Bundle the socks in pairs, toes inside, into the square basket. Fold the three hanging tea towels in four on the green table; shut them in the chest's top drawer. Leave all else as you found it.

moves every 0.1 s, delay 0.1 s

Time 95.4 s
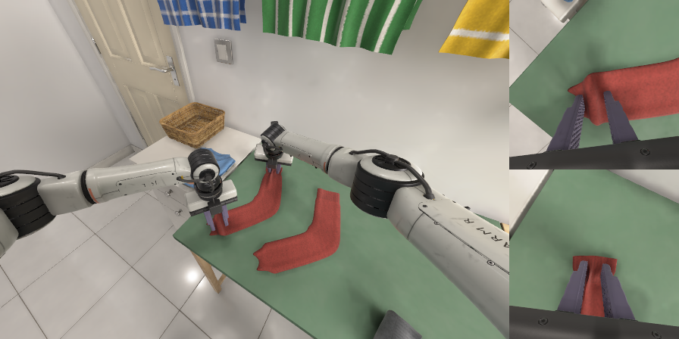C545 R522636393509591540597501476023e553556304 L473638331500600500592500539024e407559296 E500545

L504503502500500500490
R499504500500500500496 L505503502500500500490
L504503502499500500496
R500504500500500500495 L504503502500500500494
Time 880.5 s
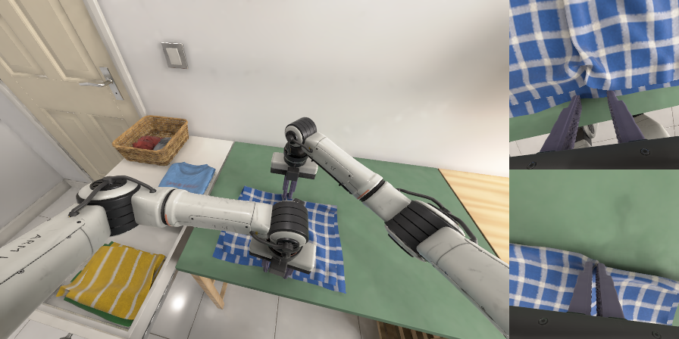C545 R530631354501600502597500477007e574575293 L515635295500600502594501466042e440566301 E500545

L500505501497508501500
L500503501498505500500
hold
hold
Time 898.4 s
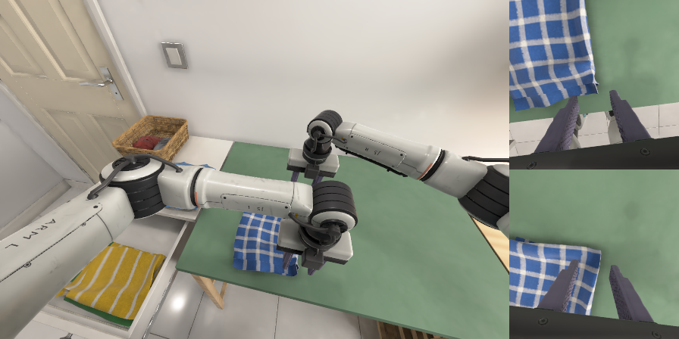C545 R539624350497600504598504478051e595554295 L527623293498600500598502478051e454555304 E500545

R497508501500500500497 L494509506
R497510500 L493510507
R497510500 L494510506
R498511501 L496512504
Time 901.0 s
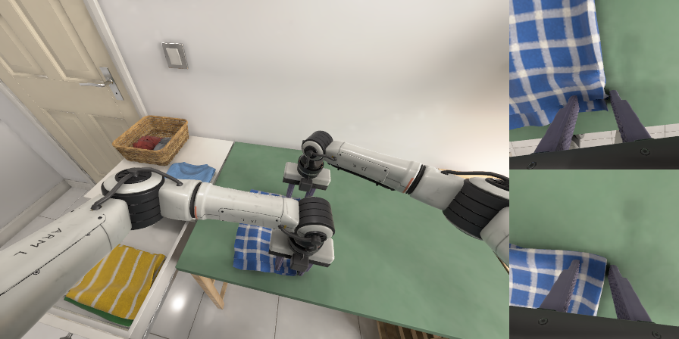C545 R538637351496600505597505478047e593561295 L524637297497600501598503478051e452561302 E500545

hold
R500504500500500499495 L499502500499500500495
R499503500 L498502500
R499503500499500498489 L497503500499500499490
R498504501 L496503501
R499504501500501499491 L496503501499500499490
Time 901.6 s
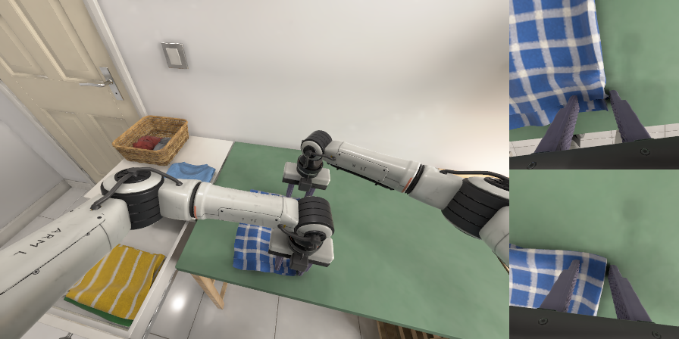C545 R537637351497600504598504478036e591560295 L523637297497600501598503478041e450561302 E500545

R500504500 L497503500
R500504500500500499493 L497503500500500500490
L496503501
R498504500500500499492 L497503500499500500493
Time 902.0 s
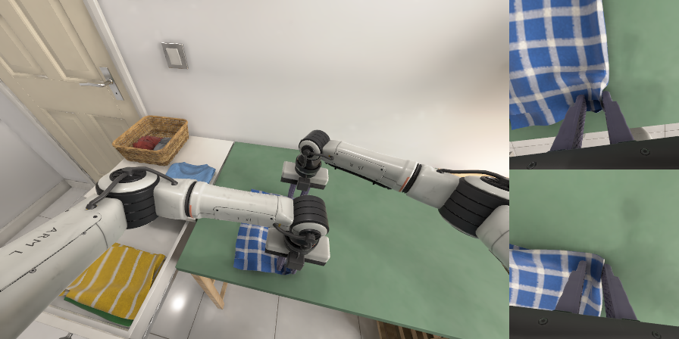C545 R537637351497600504597504478026e591560296 L522637297497600501598503478026e449561303 E500545

R497504500 L496502501
R497504499499500500493 L497503501499500500493
R497504499 L496503501
R497504499500500500493 L495503501500500500493
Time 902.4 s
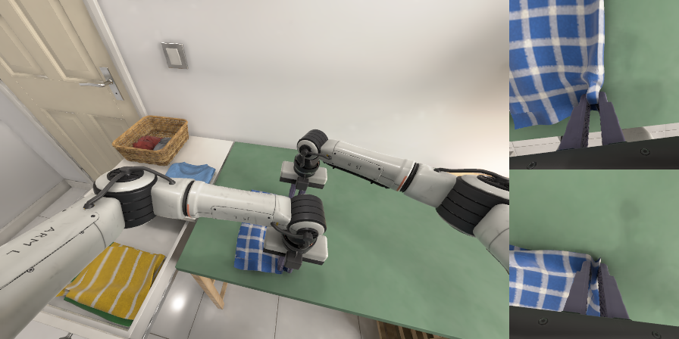C545 R536637352498600504597503478014e590560296 L521637298498600500598502478015e448561303 E500545

R496503499 L495503501
R497504499 L496503501500500500494
L497503501500500501494
L497504501500500501494
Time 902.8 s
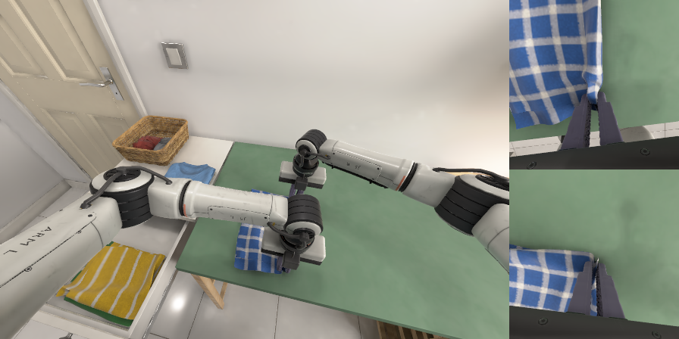C545 R535637352498600505597503478008e590560296 L520637297499600500597501478011e447561303 E500545

hold
R498503499 L499503501
hold
hold
R499504500 L499502501500500500490
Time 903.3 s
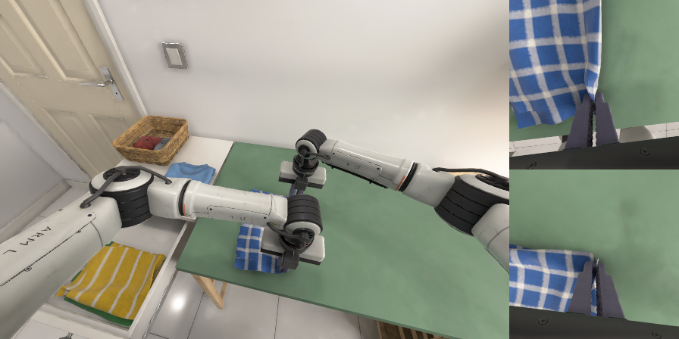C545 R535637352498600505597503478008e590560296 L520637298498600500597502478006e447561303 E500545

hold
hold
L499503500
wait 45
R498502499499499501500 L499501500
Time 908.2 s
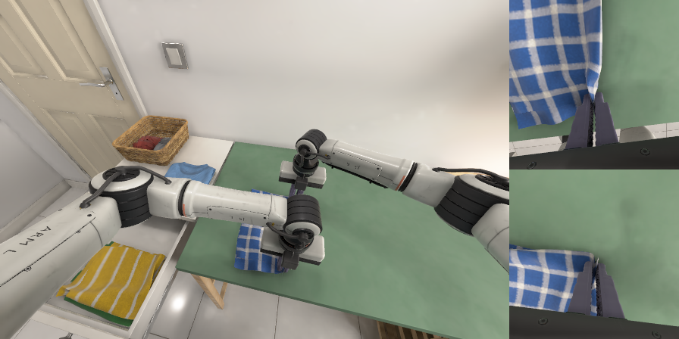C545 R535637352498600505597503478008e590560296 L520637298498600501597502478005e447561303 E500545

R498501499 L499500500499499501500
R499500500 L499499500
R499499500500500501500 L500498500
hold
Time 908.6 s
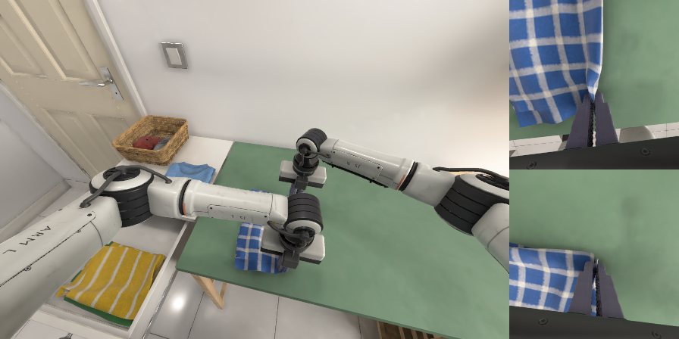C545 R535636351497600504598504478006e590560296 L520636298497600500598503478005e447561303 E500545

hold
L500500500
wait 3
R500498500 L500498500
R500495500 L501495499501500499500
R500493500501500499500 L501493499
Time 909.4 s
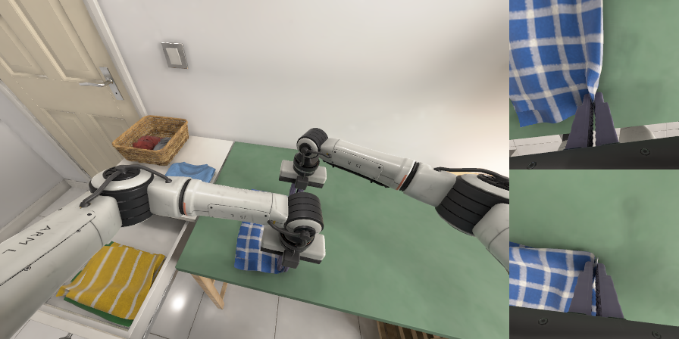C545 R535635351496600504598504478006e590560296 L520635298497600500598503478005e447560303 E500545

R500492500 L501492500
R500492500501500499500 L502492500501500500500
R499492500501500499500 L502492500
R499491500 L500491500501500499500
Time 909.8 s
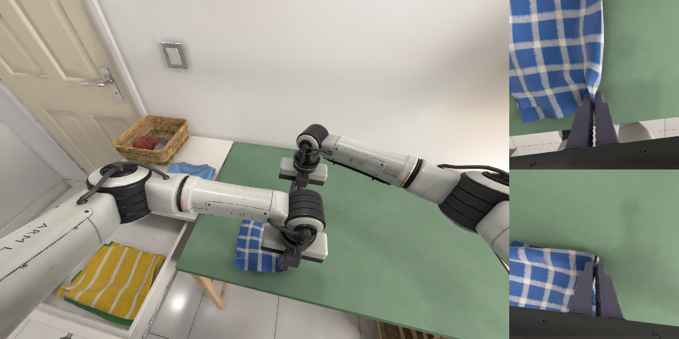C545 R535632351498600505598503478006e591558296 L520632297498600502598502478005e447558304 E500545

R499491500500500499500 L500491500
R499491500 L500491500
R498491500501500499500 L500491500
R498490501 L500491500501500499500
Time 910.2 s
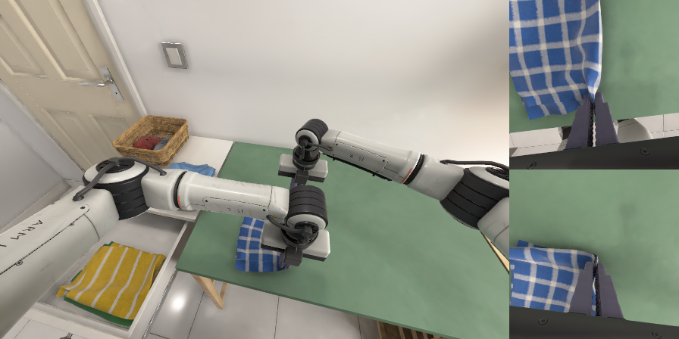C545 R534628351499600506598502478006e591556297 L520628297499600502598502478005e446556304 E500545

R499491501 L499491500
R498491500500500499500 L499491500
R498491500501500499500 L499491500500500500500
R497491501 L499491500501500499500
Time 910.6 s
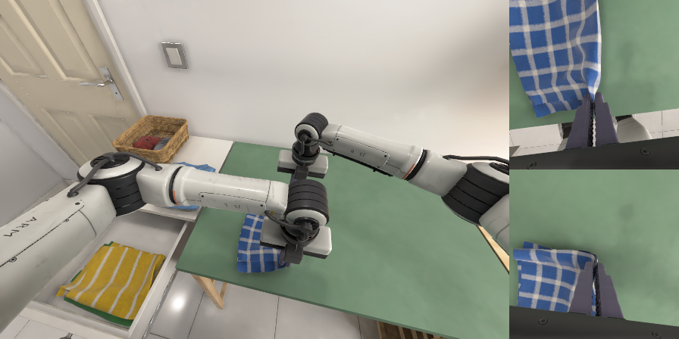C545 R533624351500600507598501478006e590554298 L520624297500600503598501478005e445555305 E500545

R498492501 L499492501
R497492500500500499500 L499492501
R497493500 L498493500
R497493501501500499500 L498493500501500500500
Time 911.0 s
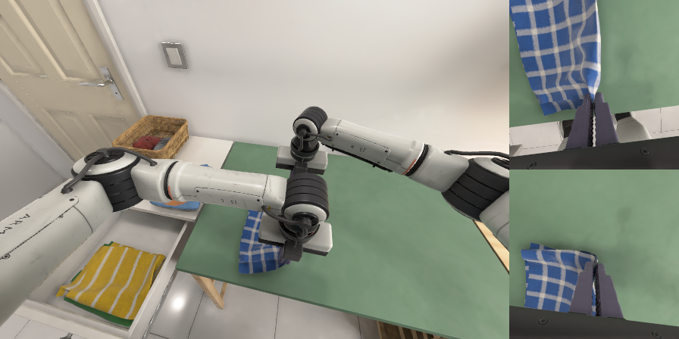C545 R532620351501600508598500478006e589553299 L519620298501600504598500478005e444553305 E500545

R498494501 L498494500
R499496500 L499496500
hold
hold
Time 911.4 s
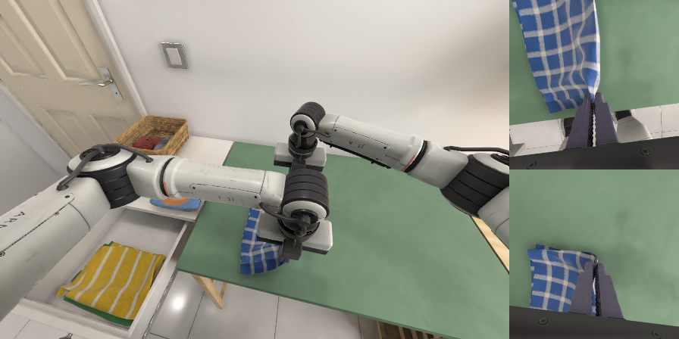C545 R532618352502600509598500478006e589552299 L519618298501600505598500478005e444552306 E500545

hold
hold
R499494500 L499494500
R498488500501500500500 L498487501501500499500
R496484501502500500500 L497484501
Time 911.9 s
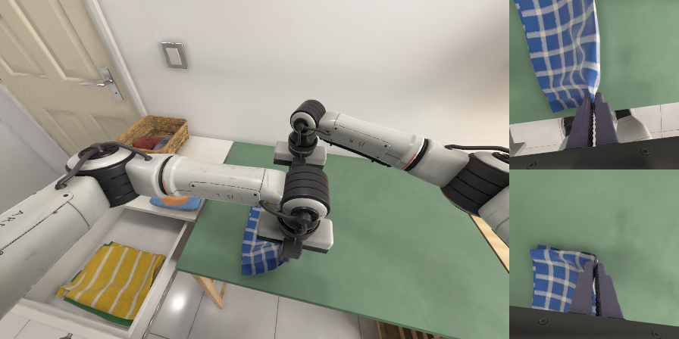C545 R531615352502600509598500478006e589551299 L518615298502600506598500478005e443550306 E500545

R496483501 L497483500501500500500
R496481501501500499500 L497482501
R496481501502500499500 L497481501501500500500
R496480501502500500500 L496480501
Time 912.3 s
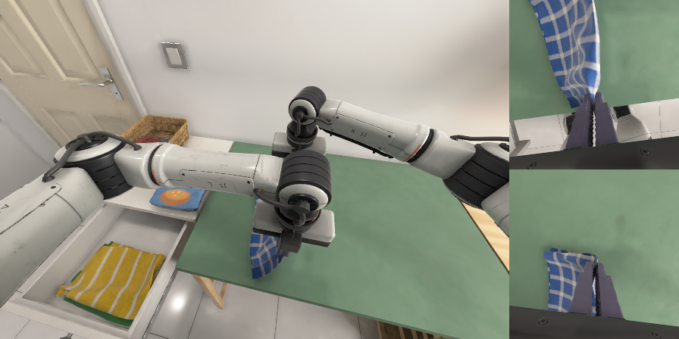C545 R529607352503599512598500478006e588547300 L517607298502600507598500478005e442546307 E500545

R496479501502500500500 L496480501501500500500
R495479501 L496480501501500499500
R495479501501500500500 L495479501502500500500
R495479501 L495479501e495481502
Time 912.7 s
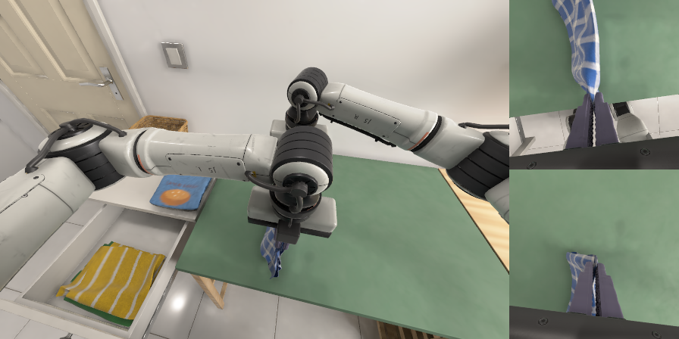C545 R527598353503599514598500478006e587543301 L515598299503600510598499478005e441541307 E500545

R496479501501500499500 L496480500501500500500e495473502
R496480501 L496480501501500500500
R495481501501500500500 L495480501501500500500
R495483501501500500500 L495482501501500499500
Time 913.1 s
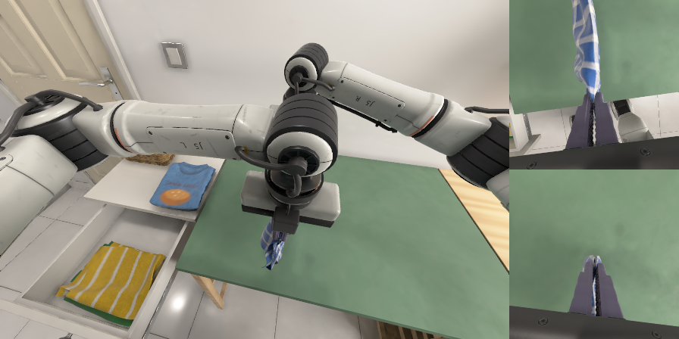C545 R525589353503599515598500478006e584538303 L513588299503599511598500478005e439532308 E500545

R496483501 L496483501e493483499
R496484501501500500500 L496484501501500500500e495477498
R496485501 L497486501e496482498
R498492500 L498492500501500500500
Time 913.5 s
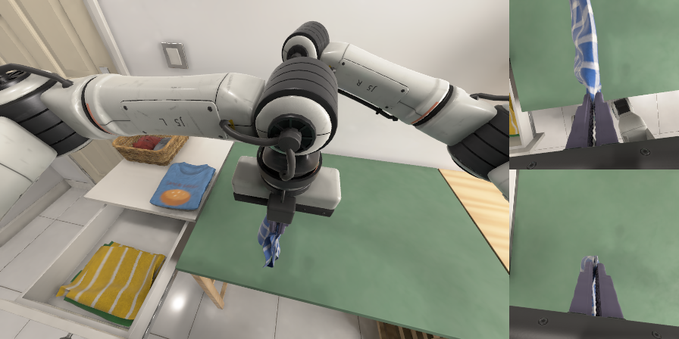C545 R523581354503599517598500478006e582534303 L511582299503599513598499478005e436525307 E500545

hold
hold
hold
R502499501501504500500 L494499503500504501500
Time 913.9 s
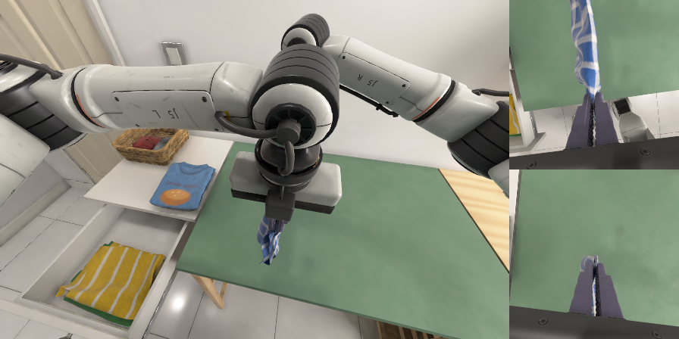C545 R523581353503599517598500478006e582534303 L511581299504599513598500478005e436524307 E500545

R503499502501508501500 L489499506501508501500
R504498502500509501500 L486498507501509501500
R504498502500509501500e504494498 L486498507500509501500
R504498502501510502500e504489499 L486498508500509501500
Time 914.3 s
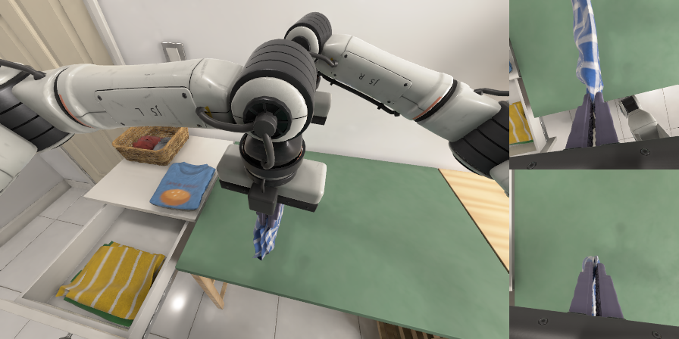C545 R525580354504598517594502466006e583532303 L505580302504599514594501465005e430524306 E500545

R504498501501511502500e505492498 L485498509501510502500
R504498500501511502500e503496499 L485498510501511502500
R504498500500511502500e501501500 L484498510501511502500
R503497500500511502500 L484497511501512502500
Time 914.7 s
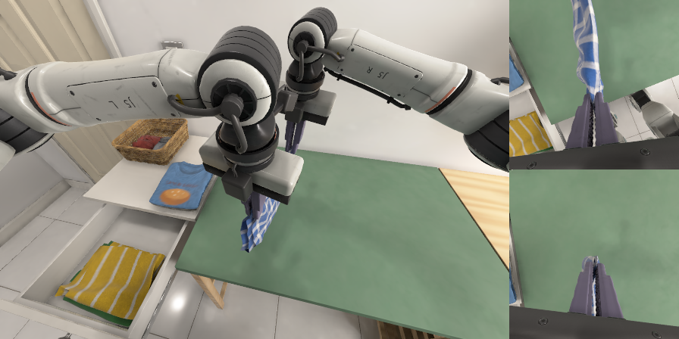C545 R527579354504598517587505450006e585530302 L499579307504599514587504451005e423525305 E500545

R503498500501511501500 L484498511501512502500
R503498499501512501500 L484498512501512502500
R503498498500512502500 L484498514501512502500
R503498498500512502500 L484497514501512502500
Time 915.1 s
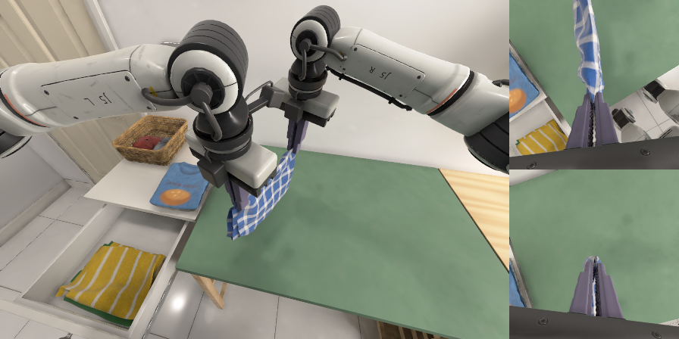C545 R528578354505598517576508435006e585531302 L492578312504599515576507435005e415526303 E500545

R503498497501513502500 L485497514501513502500
R502497497501513502500e504493498 L485498515501513502500
R502498497500513502500 L485498516501513502500
R501497497500513502500e502494499 L485497516501513502500
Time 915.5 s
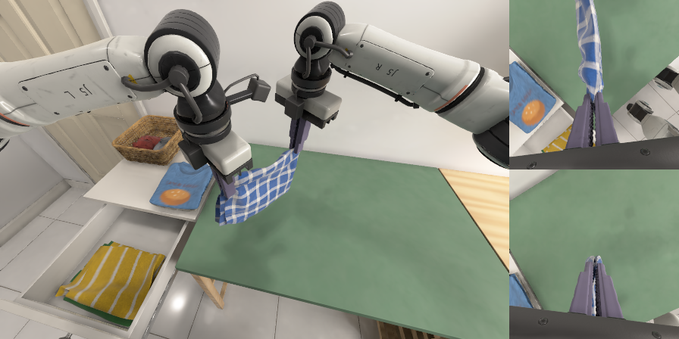C545 R529577353505598517561511422006e587529302 L485577319504599516561510421005e409526301 E500545

R499497496501513502500 L486497517501513502500
R499498496501513502500 L487498517501513502500
R499498495500512502500 L487498517501513502500
R498497495500512502500 L487497518501513501500
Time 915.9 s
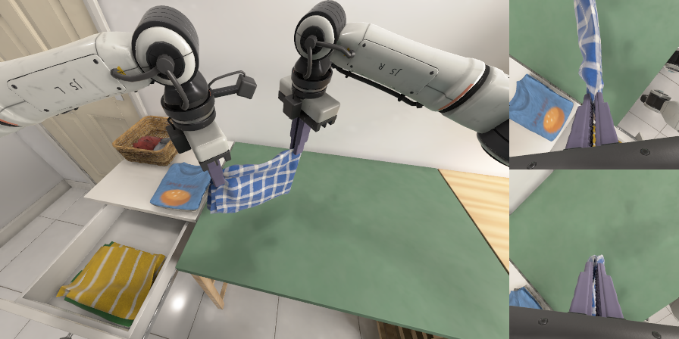C545 R529577351505598517544513411006e587529301 L479576327504599516544512411005e405527299 E500545

R498497494501513502500e501493499 L488497518501512501500
R498498494501513502500e502487498 L489497517501512502500
R498498494500512502500e502491498 L491497517502513502500
R498498494500512502500 L491498517502512502500
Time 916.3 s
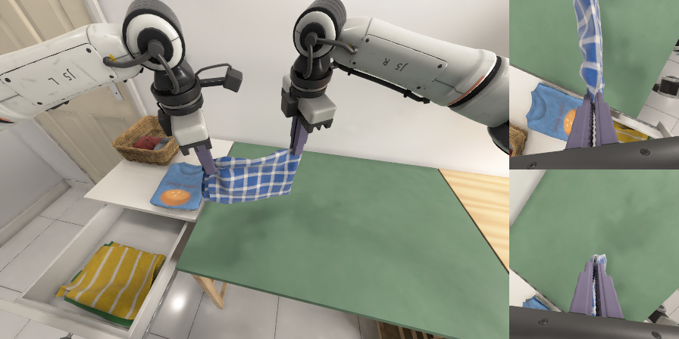C545 R528575348506598517525515404006e588525301 L474575335505599516526514404005e402528298 E500545

R497497494500512502500 L491498517501512502500
R496497495500511502500 L492497517501512502500
R495498495501511501500 L493497516501511502500
R495498494501511501500 L494498516501511501500
